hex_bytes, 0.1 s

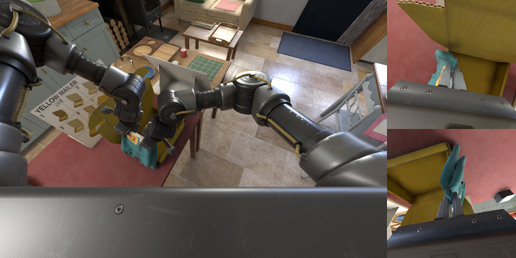R -199 574 267, -48 86 15, -43 -9 -90, 8. L -297 575 319, -38 92 10, 43 8 90, 8. Base. Head 0 60. Camera 776, 0 87 50, 100 0 0

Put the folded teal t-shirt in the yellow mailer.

81578C82A800800800EDE7E687082A800800800EE6800800800800800
